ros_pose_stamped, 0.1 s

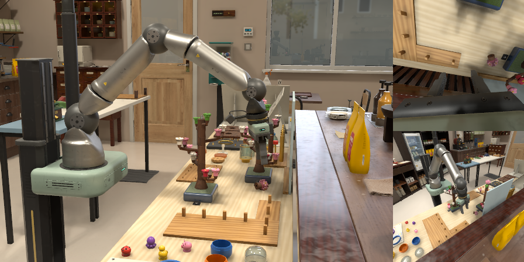R 659 10 155, 14 4 -99, -29 96 0, 55. Camera 740 -1422 526, -20 96 -19, 98 20 0
pose: {position: {x: 0.6592, y: 0.0101, z: 0.1545}, orientation: {x: -0.147, y: 0.987, z: 0.011, w: 0.071}}
gripper: {position: 0.0549}

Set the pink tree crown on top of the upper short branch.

pose: {position: {x: 0.6705, y: 0.0558, z: 0.1342}, orientation: {x: -0.221, y: 0.971, z: 0.022, w: 0.089}}
